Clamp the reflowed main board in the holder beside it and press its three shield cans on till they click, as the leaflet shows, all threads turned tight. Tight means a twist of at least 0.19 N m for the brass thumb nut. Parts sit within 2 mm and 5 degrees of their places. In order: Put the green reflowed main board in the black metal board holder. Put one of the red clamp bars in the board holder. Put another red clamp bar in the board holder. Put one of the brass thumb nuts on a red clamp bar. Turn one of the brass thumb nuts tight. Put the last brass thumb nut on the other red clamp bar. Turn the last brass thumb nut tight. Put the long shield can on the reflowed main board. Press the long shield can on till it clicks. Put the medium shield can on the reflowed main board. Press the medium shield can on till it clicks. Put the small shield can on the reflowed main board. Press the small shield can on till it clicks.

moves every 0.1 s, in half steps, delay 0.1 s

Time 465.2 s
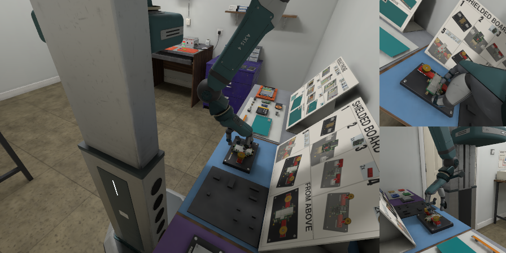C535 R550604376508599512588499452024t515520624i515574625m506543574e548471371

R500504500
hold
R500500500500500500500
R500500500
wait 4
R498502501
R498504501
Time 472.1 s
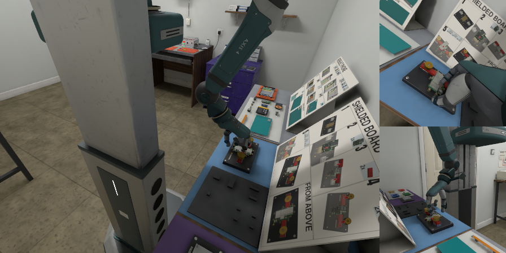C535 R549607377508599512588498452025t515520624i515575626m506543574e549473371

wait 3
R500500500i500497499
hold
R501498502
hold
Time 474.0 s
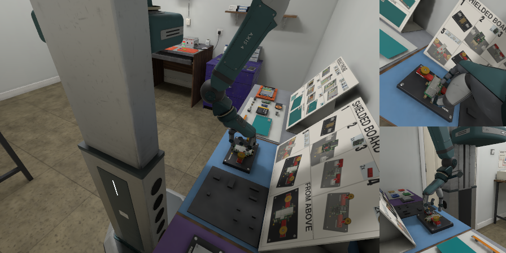C535 R553604375508599512588499452024t515520624i515574625m506543574e548469371

hold
hold
R498502501
R497504502
R497504502
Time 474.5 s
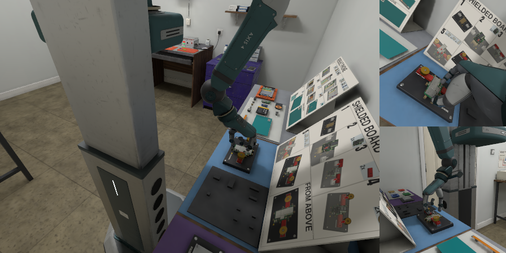C535 R552604376508599512588499452024t515520624i515574625m506543574e548470371

R497504502
R494504502
R494504502
R495506504
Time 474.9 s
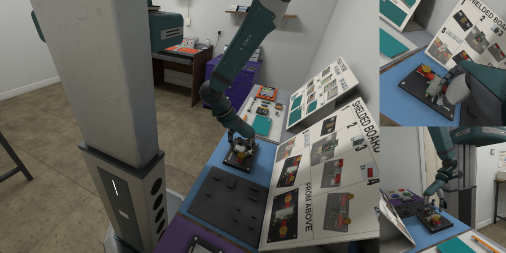C535 R551605376508599512588499452024t515520624i515574625m506543574e548471371

R497506502
R497504502
hold
R498500501
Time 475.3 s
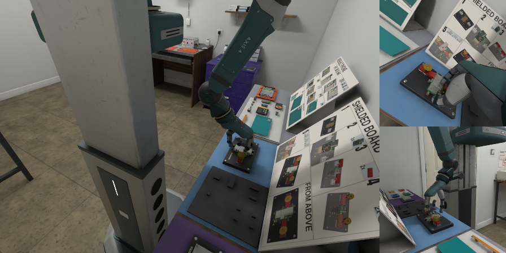C535 R551606377508599512588499452024t515520624i515574625m506543574e549472371

R498500501
R498502501
R498502501
hold
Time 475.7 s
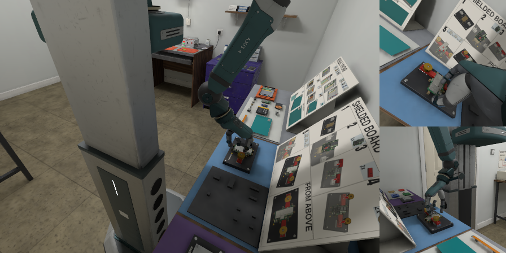C535 R550607377508599512588499452024t515520624i515574625m506543574e549473371

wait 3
R498500501
hold
R498500501
hold
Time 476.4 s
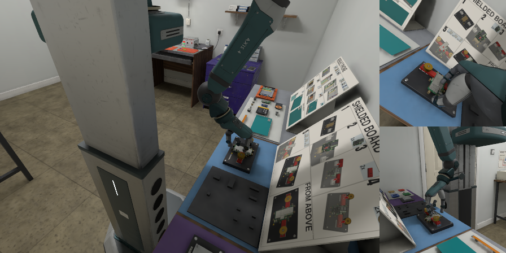C535 R550607377508599512588499452024t515520624i515574625m506543574e549473372

R498500501
hold
R497500500
R497500500
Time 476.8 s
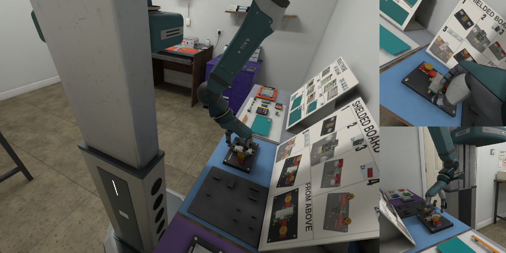C535 R550607377508599512588499452024t515520624i515574625m506543574e549473371

R498500501
R498500501500498500500
hold
hold
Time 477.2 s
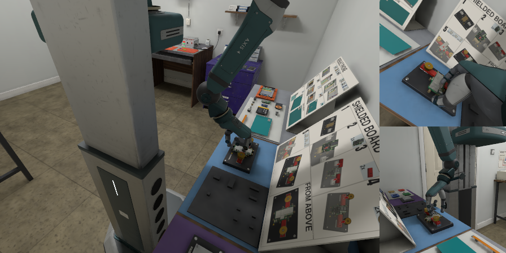C535 R549607377508599512588498452024t515520624i515574625m506543574e549473372

R500500500500500500500
hold
hold
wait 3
R498500501
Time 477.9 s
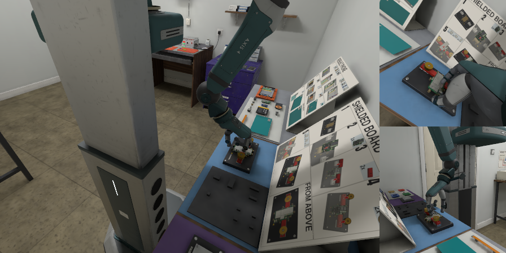C535 R550607377508599512588498452024t515520624i515574625m506543574e549473372

hold
hold
hold
hold
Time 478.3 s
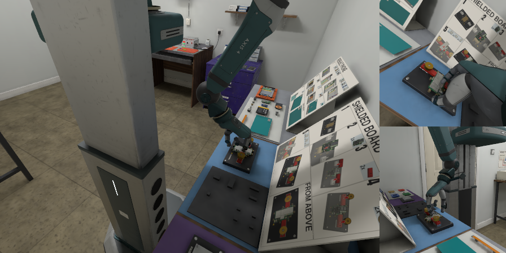C535 R549607377508599512588498453024t515520624i515574625m506543574e549473372

hold
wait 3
R501500502
hold
hold
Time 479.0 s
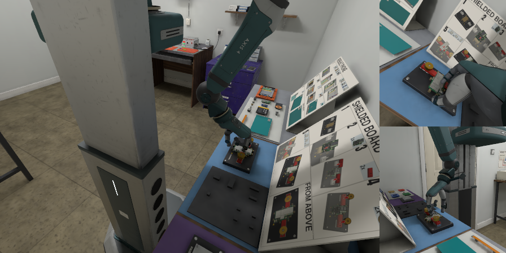C535 R549607377508599512588499453024t515520624i515574625m506543574e549473372

hold
hold
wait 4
R498500501
hold
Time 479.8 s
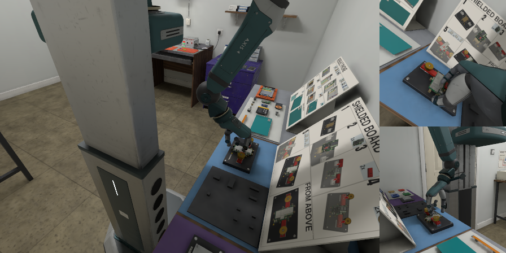C535 R549607377508599512588498453024t515520624i515574625m506543574e549473372

hold
hold
R502500499
hold
R503498498
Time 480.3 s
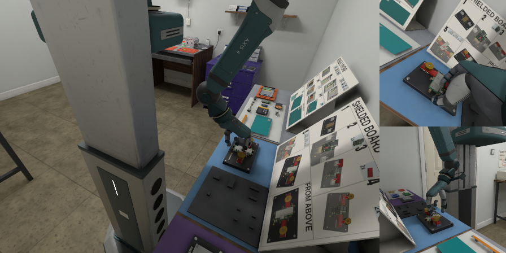C535 R549607377508599512588499453024t515520624i515574625m506543574e549473372

R503498498
R502500496
R502500496
hold
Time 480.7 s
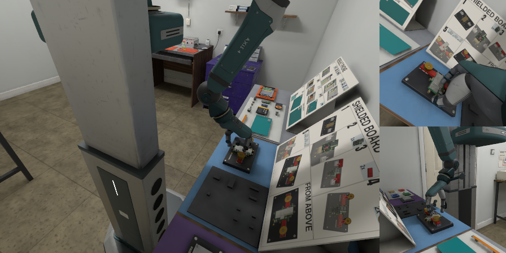C535 R550606377508599512588498452024t515520624i515574625m506543574e549473371

R502498499
R500496500
R500496500
R500496500
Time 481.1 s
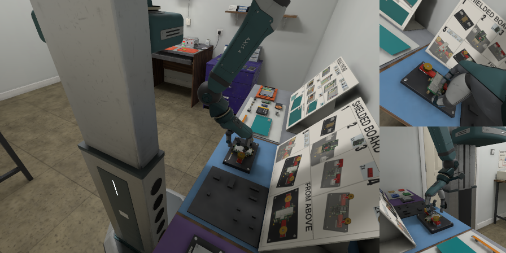C535 R550606377508599512588499452024t515520624i515574625m506543574e548472371

R497498500
R496498501
R494500502
R495500504
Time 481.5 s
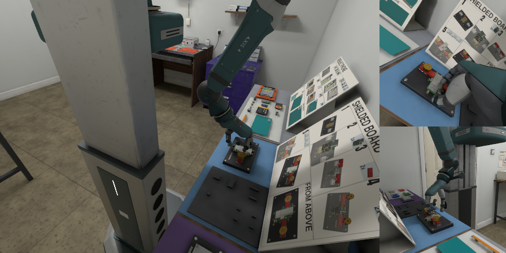C535 R550605377508599511588498452024t515520624i515574625m506543574e548472371

R495500504
R494500502
R494500502
R494500502
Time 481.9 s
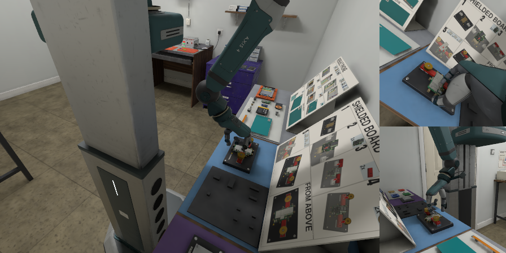C535 R548606377508599512588499452024t515520624i515574625m506543574e549472371

R494500502
R497500502
R498500501
hold
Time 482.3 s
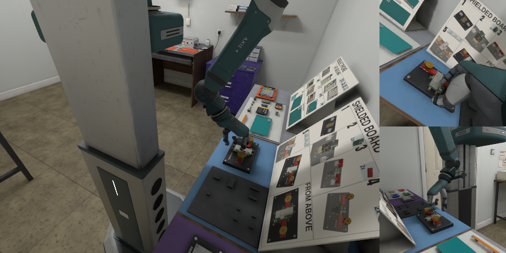C535 R548606378508599512588498452024t515520624i515574625m506543574e549473372

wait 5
R500502500
hold
hold
R500502500
hold
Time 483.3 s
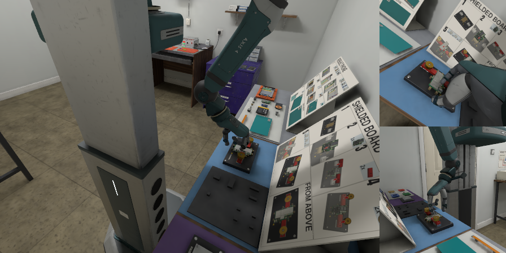C535 R548606378508599512588498452024t515520624i515574625m506543574e549473372

hold
R500502500
hold
hold
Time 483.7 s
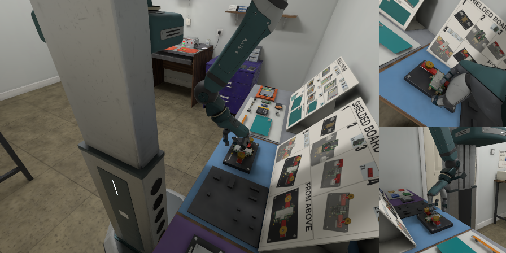C535 R548606378508599512588498452024t515520624i515574625m506543574e549473372

hold
hold
R498502501i500501500
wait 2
R500504500i500500501
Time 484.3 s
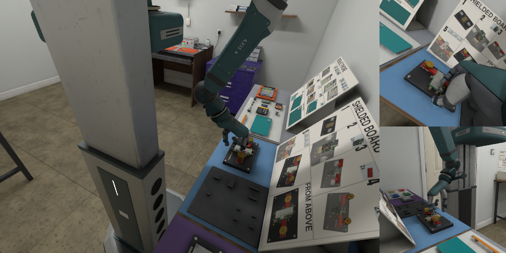C535 R547606378508599512588498453024t515520624i515575625m506543574e549474372

hold
R500504500
hold
R500506500
hold
R500508503i500501500
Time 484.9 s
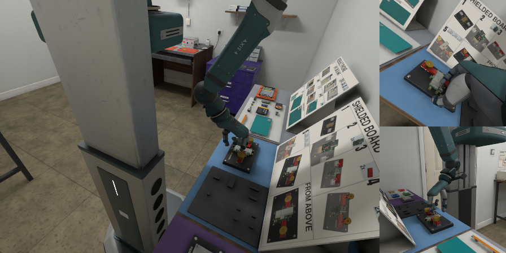C535 R548606378509599511588498452024t515520624i515574626m506543574e549474371

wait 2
R501508502
R501510502
Ri500501500
R500510503
R500512503i499501500
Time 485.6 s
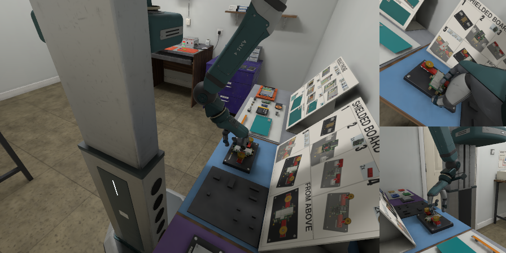C535 R548607378509599511588497453024t515520624i515574625m506543574e549475371

hold
R500512503
hold
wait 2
R498514501
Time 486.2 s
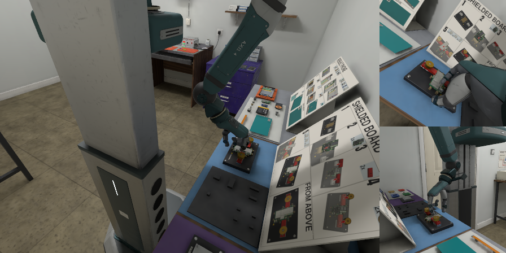C535 R548607378510599511588497453024t515520624i515574625m506543574e549475371

hold
hold
R500516503i499501501
hold
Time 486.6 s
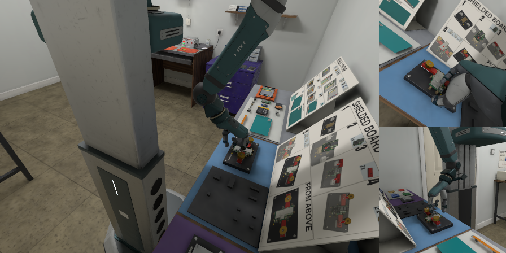C535 R548607378510599511588496453024t515520624i515574625m506543574e549475371

hold
R500516503i500502501
R498518501
hold
R503500500500500500500
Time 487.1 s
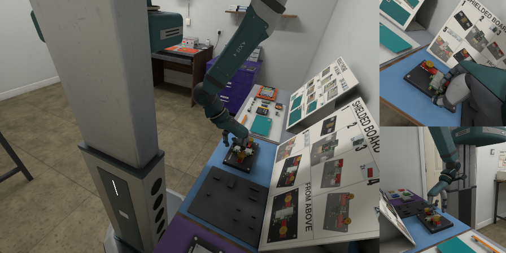C535 R548607377510599511588496453024t515520624i516573625m506543574e549476371

R501500502502500503500i499503501
Ri499501501
hold
Ri500499500
